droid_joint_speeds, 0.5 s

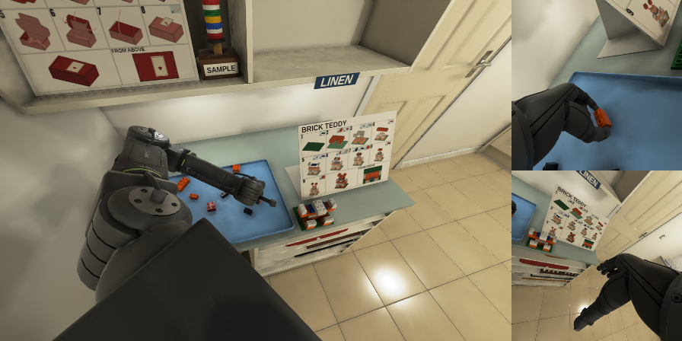R joints 5 98 28 142 100 -72 35, 351 -241 366, 0 0 -100, 92 39 0, 81, tips 13 -10 103, 18 89 104, 3 90 105, -11 90 102, -24 88 86. L joints 45 72 -87 129 14 -74 103, 392 297 23, 0 0 -100, -89 -46 0, 19, tips 13 -17 105, 13 -61 105, 5 -37 62, -8 -34 56, -18 -33 50. Torso joints 705. Base. Head 43 49. Camera 109 53 612, 48 45 -75, 68 -73 0

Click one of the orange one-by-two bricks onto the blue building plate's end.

[0.00, 0.00, 0.00, 0.00, 0.00, 0.00, 0.00, 0.00, 0.000, 0.000, 0.000, 0.000, 0.000, 0.000, 0.000, 0.000, 0.000, 0.000, 0.000, 0.000, 0.000, 0.000, 0.000, 0.03, 0.04, 0.03, 0.06, 0.05, -0.02, -0.04, 1.00, 0.005, -0.054, -0.021, 0.008, 0.052, -0.021, 0.000, 0.000, -0.005, 0.000, 0.000, -0.006, 0.001, 0.000, -0.003, 0.000, 0.000, 0.000, 0.000, 0.00, 0.00]
